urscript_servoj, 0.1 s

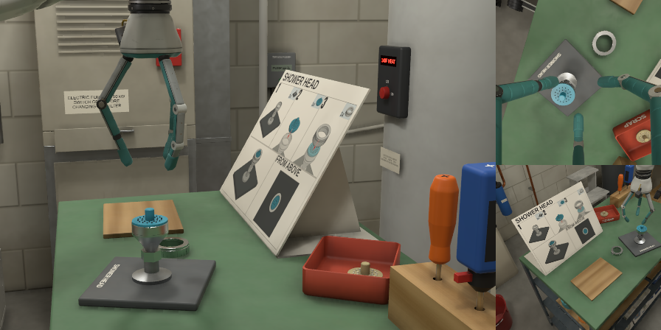R joints 129 56 -103 90 -74 102 -138, 553 -286 1017, 0 0 -100, 99 -15 0, 62, tips 0 -38 199, 32 19 199, -32 19 200. Torso joints 230. Camera 403 -1213 1212, 29 93 -22, 95 -30 0
servoj([2.2493, 0.9708, -1.8013, 1.5663, -1.2861, 1.7767, -2.4027])
rq_move(164)
set_thumb([0.000, -0.038, 0.199])
set_index([0.032, 0.019, 0.199])
set_middle([-0.032, 0.019, 0.200])
set_torso([0.230])

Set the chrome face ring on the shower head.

servoj([2.2107, 0.8507, -1.7954, 1.5222, -1.2674, 1.7301, -2.3771])
rq_move(151)
set_thumb([0.000, -0.042, 0.199])
set_index([0.037, 0.021, 0.199])
set_middle([-0.036, 0.021, 0.200])
